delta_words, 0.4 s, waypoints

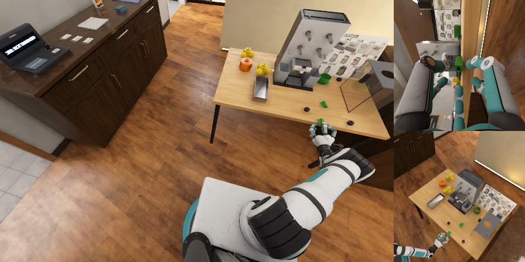R 811 809 535, 27 -1 96, -78 59 22, 54, tips 0 -35 147, 33 -11 147, 21 28 147, -20 28 147, -33 -11 147. Base. Head 16 58. Camera 816, 0 85 53, 100 0 0

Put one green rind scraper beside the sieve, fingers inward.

R right 5 up 1 away 19 tipaway 0 close 1t500500500i500500500m499500500r500500500l500500500 B500500500
